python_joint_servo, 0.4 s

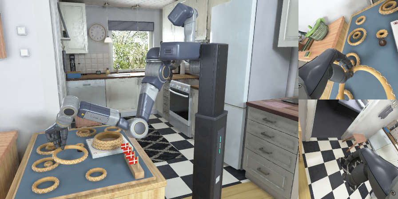R joints 86 81 -69 102 84 -75 1, 458 -385 290, 1 0 -100, 98 20 1, 23, tips 15 28 124, 24 66 125, 6 65 125, -10 40 66, -22 39 60. L joints 93 40 -29 77 49 -89 -50, 309 626 120, 0 1 -100, -99 -12 0, 5, tips 15 -37 124, 23 -57 125, 6 -57 125, -10 -42 56, -22 -42 51. Torso joints 638. Base. Camera -603 1059 547, 64 -73 -22, -75 -66 -1
right.servo_j([1.502, 1.407, -1.208, 1.780, 1.461, -1.304, 0.022])
right.gripper.move(0.023)
right.move_thumb(0.015, 0.028, 0.124)
right.move_index(0.024, 0.066, 0.125)
right.move_middle(0.006, 0.065, 0.125)
right.move_ring(-0.010, 0.040, 0.066)
right.move_little(-0.022, 0.039, 0.060)
left.servo_j([1.622, 0.698, -0.505, 1.344, 0.861, -1.549, -0.878])
left.gripper.move(0.005)
left.move_thumb(0.015, -0.037, 0.124)
left.move_index(0.023, -0.057, 0.125)
left.move_middle(0.006, -0.057, 0.125)
left.move_ring(-0.010, -0.042, 0.056)
left.move_little(-0.022, -0.042, 0.051)
torso.move(0.638)
base.move(0.000, 0.000, 0.000)

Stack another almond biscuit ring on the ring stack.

right.move_middle(0.006, 0.066, 0.125)
right.move_ring(-0.010, 0.040, 0.065)
right.move_little(-0.021, 0.039, 0.060)
left.servo_j([1.611, 0.599, -0.548, 1.549, 0.928, -1.723, -0.968])
left.gripper.move(0.000)
left.move_thumb(0.017, -0.058, 0.115)
left.move_index(0.022, -0.048, 0.121)
left.move_middle(0.005, -0.046, 0.119)
left.move_ring(-0.011, -0.042, 0.056)
